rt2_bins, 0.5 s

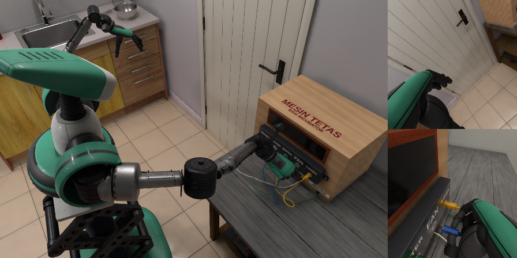R 743 -279 101, 52 9 -85, 17 -98 0, 3, tips 17 34 106, 19 59 108, 6 45 63, -10 43 56, -22 41 51. L 346 465 382, 0 0 -100, -100 0 0, 96, tips 15 12 123, 21 -106 124, 4 -106 125, -13 -107 122, -28 -104 102. Base. Camera 128 -778 1043, 28 66 -69, 90 -43 -5

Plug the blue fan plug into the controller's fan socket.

0 140 131 129 128 128 128 255 128 128 128 128 128 128 128 128 128 128 128 128 128 128 128 128 128 128 128 128 128 0 128 128 128 128 128 128 128 128 128 128 128 128 128 128 128 128 128 128
